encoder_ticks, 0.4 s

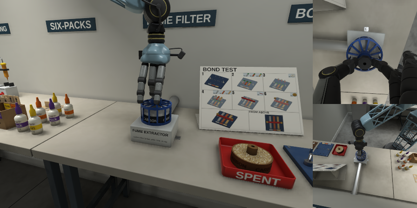R joints -13 66 -30 55 30 65 113, 950 -1 185, 0 0 -100, -61 -80 0, 29, tips 0 -28 175, 30 106 171, 0 25 177, -30 95 176. Torso joints 589. Camera 720 -564 334, 36 88 -31, 93 -38 0
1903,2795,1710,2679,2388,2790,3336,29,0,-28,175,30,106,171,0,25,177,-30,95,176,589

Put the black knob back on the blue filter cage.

1874,2814,1633,2680,2464,2808,3773,14,0,-10,169,30,106,171,0,-2,166,-30,96,176,589
